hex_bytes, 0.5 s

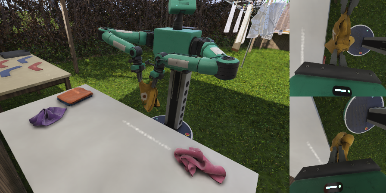R -22 453 1046, 17 98 -14, 64 0 77, 7. L 76 456 963, -18 97 14, 64 1 77, 7. Base. Camera 1461, 1 49 87, 100 -3 0

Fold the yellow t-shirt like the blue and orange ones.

8D37EABBC79680A827F0A72379FBA07957EC7EBF0A800800800
